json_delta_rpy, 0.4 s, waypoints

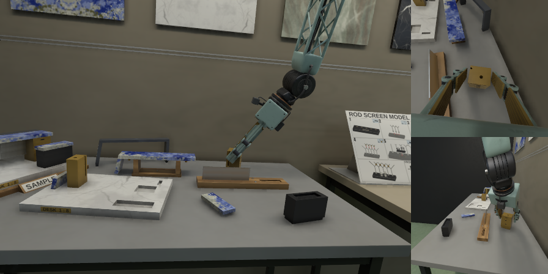R 397 -777 926, 54 -22 -82, -37 -93 0, 80. Camera 627 94 1151, -12 -97 -19, -99 11 7

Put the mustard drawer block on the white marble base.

{"arm": {"position": {"x": 0.0, "y": 0.0, "z": 0.2}, "rotation": {"roll": 0.2, "pitch": 0.0, "yaw": -0.1}, "grip": 0.26}}
